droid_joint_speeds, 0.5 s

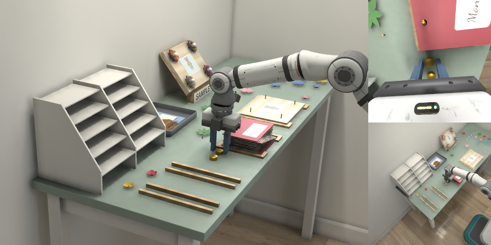R joints 4 45 65 0 69 -91, 731 -43 19, 0 0 -100, -100 5 0, 32. Torso joints 352. Base. Camera 153 1552 823, 37 -84 -39, -91 -41 3

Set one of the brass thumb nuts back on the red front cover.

[0.00, 0.01, 0.01, 0.00, -0.02, 0.00, 1.00, 0.000, 0.000, 0.000, 0.000]
